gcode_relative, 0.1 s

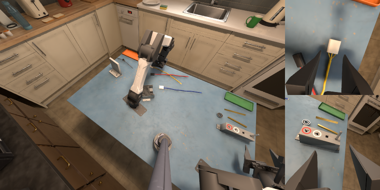R 276 -330 919, 87 19 -46, 43 -75 50, 75. L 440 454 845, -3 23 -97, 97 22 2, 51. Camera -112 48 1430, 37 36 -86, 70 -71 0

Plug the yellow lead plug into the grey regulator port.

T2 G91 G1 X0.6 Y-0.1 Z-8.1 A0.4 B0.1 C-0.7 S51.0
